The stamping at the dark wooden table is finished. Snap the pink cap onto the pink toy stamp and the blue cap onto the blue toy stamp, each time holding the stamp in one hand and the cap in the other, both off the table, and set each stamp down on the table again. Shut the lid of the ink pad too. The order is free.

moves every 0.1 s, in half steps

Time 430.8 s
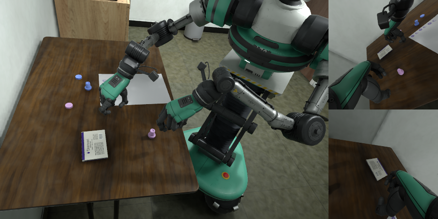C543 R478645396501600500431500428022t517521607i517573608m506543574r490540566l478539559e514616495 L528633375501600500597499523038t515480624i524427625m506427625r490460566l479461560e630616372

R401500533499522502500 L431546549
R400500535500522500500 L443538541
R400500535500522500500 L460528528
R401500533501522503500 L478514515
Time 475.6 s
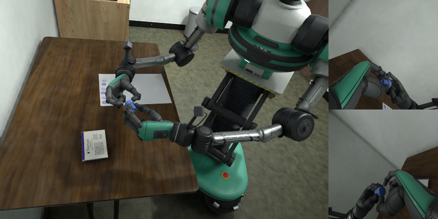C543 R492620380560504420420500440018t517524607i519569608m506544564r490542557l478542552e542635492 L496619376438504578578500562011t515466624i523442625m506440625r490457556l478459551e626619378

Ri498501499m500500506r500499506l500499503
Rm500500506r500499505l500500502 Lt500492498m500505498
R498500504t500498500i499502500m500500505r500499503l500500502
R483500523i499502500r500500502
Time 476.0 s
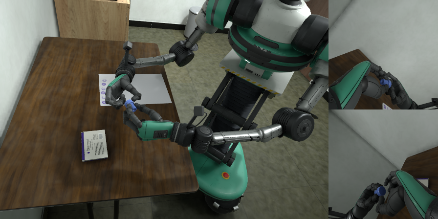C543 R492620380560504420420500440019t517523606i518570607m506544571r490540563l478540555e543635492 L496619376438504578578500562011t514466624i523442625m506439625r490457556l478459551e626619378

R469500547t500497500i499503500m500500502r500500502l500500502 L500500500498500499500
R456500566t499493502i499507501 L501502507489504495500t501492497
R452498575t499493502l501500502 L503506514478508491500
R450496581i499505501r500500501 L504510517471510487500
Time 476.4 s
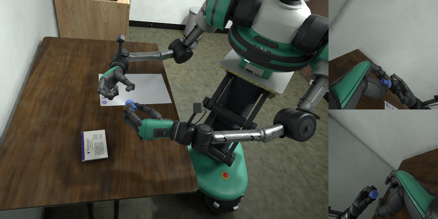C543 R485620391559504420420500441027t516518607i516576608m506544574r490540565l478540558e541634497 L496620377439509579579502561011t515466624i523442625m506439625r490457556l478459551e626617376

R451496579 L504514517467510486500t501491498
R460496563l500499501 L505512519465510485500t501490498i499504499m500506498e503464462
R471496546 L504512521465510485500t501490497e501460463
R485498524 L502512520464510487500e496462470
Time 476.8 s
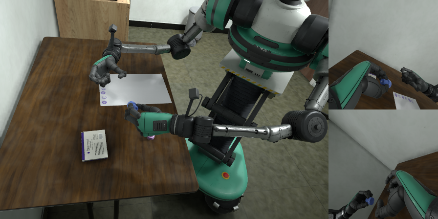C543 R476619406559504420420500440032t516515608i516579609m506544574r490540566l479539559e539631501 L497623381447534578584507554011t515466624i523442625m506439625r490457556l478459551e627610368

R496500509 L502514520465512485500t500491497e491464475
L504512521465512485500t500492498m500505498e490462478
L502512520465510485500e488462482
L503512523467510486500i499503499e484462487
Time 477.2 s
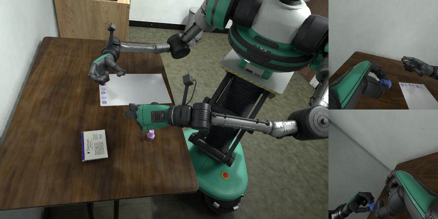C543 R474619408560504420420500440032t516515608i516579609m506544574r490540566l478539559e539631502 L498627385458558570589511545011t515466624i523442625m506439625r490457556l478459551e624602364

L503514523467510486500
L503512523465510485500t500492498i500503499
L502514525465512485500t500493498
L502514525465512485500m500504498
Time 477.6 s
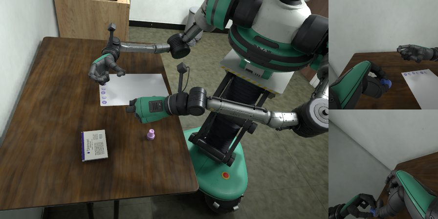C543 R474619408560504420420500440032t516515608i516579609m506544574r490540566l478539559e539631502 L499631389470578555593511535011t515466624i523442625m506439625r490457556l478459551e620595363

L502514525465510485500
L502514525465510485500i499502499
L502514525467512486500
L502516525467512486500
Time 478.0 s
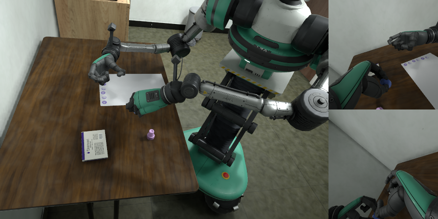C543 R474619408560504420420500440032t516515608i516579609m506544574r490540566l478539559e539631502 L500636394484593533597508524011t515466624i523442625m507439625r490457556l478459551e615590364

L502516525465510485500
L502516525464510487500t501492497i499504498m500505498
L502518525466510488500t501491497
L502534520472508488500i499504499
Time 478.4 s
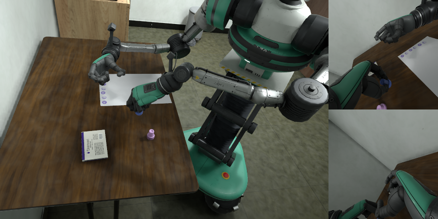C543 R474619408560504420420500440032t516515608i516579609m506544574r490540566l478539559e539631502 L501639398494599513599504516011t515466624i523442625m507439625r490457556l478459551e608585368

L502550516480506491500t501490497m499506498e478518530
L502558510489504495500e490532524
L501554503e497532518
L500542500e499526513
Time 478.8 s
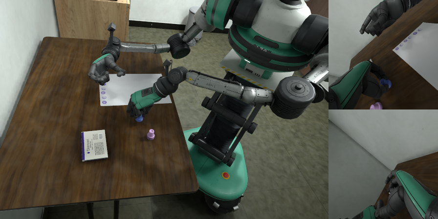C543 R474619408560504420420500440032t516515608i516579609m506544574r490540566l478539559e539631502 L501651400500600500599500512011t515466624i523442625m506440625r490457556l478459551e605590374

L500528500500500500500e502522510
L502514501
hold
hold
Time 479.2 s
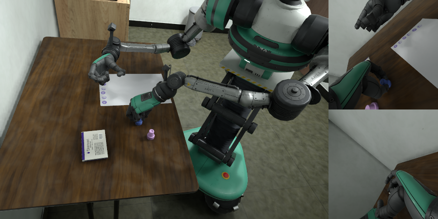C543 R474619408560504420420500440032t516515608i516579609m506544574r490540566l478539559e539631502 L501655400500600500599500512011t515466624i523442625m506440625r490457556l478459551e605593375

hold
L500502500
L500508500
L500500500t500488497i499505498
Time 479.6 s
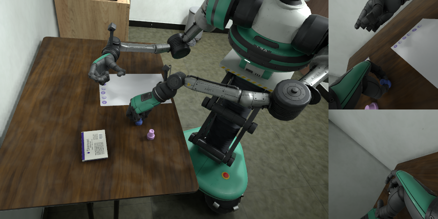C543 R475619408560504420420500440032t516515608i516579609m506544574r490540566l478539559e539631502 L501655400500600500599500512011t515467624i523442625m506440625r490457556l478459551e605593375

Lt500487496m500506498
hold
hold
hold
hold
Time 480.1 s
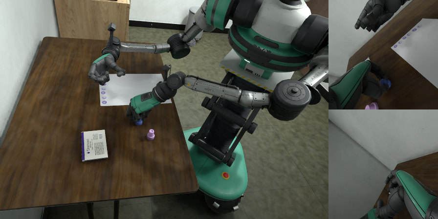C543 R475619408560504420420500440032t516515608i516579609m506544574r490540566l478539559e539631502 L501655400500600500599500512010t515466624i523442625m506440625r490457556l478459551e605593375

Lt500488496
Lt500495498i500502499m500503499
Lt500501500i500499500m500499500
Lt500501500
hold
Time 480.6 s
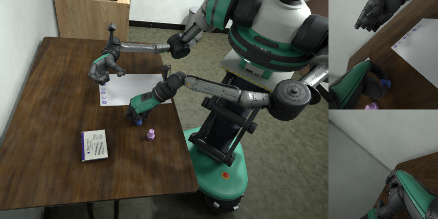C543 R474619408560504420420500440032t516515608i516579609m506544574r490540566l478539559e539631502 L501655400500600500599500512013t515468624i523441625m506439625r490457556l478459551e605593375

Lt500501500i500499500m500499500
Lt500502500i500497500m500497500
Lt500504500i500495500m500495500
Lt500503500i500497500m500495500
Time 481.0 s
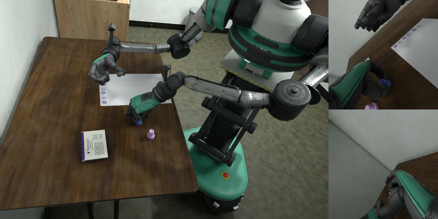C543 R474619408560504420420500440032t516515608i516579609m506544574r490540566l478539559e539631502 L501655400500600500599500512018t515470624i523438625m506436625r490457556l478459551e605593375

Lm500498500
L500498500t500501500i500499500r500501502l500501502
L500482500t500506500i500492500m500495500r500501504l500501503
L500458500t500502500i500497500m500499500r500503505l501503504
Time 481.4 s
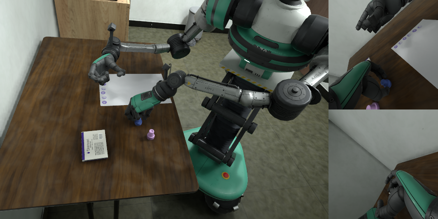C543 R474619408560504420420500440032t516515608i516579609m506544574r490540566l478539559e539631502 L501652400500600500599500512028t515475624i523432625m506431625r490459559l478460553e605593375

L508432501t500506500i501493500m500494500r500501506l501501505
L519410502t500508500i501491500m500492500
L533400503t500508500r500499503l500500503e519458460
L548400505r500500502e528456455
